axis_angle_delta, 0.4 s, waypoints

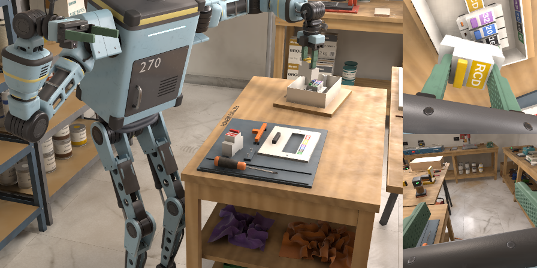R 372 -435 1333, 91 40 -7, 41 -90 15, 110. L 353 563 1021, 1 0 -100, 96 -29 1, 44. Base. Camera 1457 -1217 1678, -62 65 -43, 73 69 -1

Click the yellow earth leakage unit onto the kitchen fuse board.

right position: 0.0 0.0 0.0
left position: 0.8 6.3 -0.1; rotation: -0.01 0.01 1.00 25.4; gripper: 3.4
base: 0.0 0.0 0.0
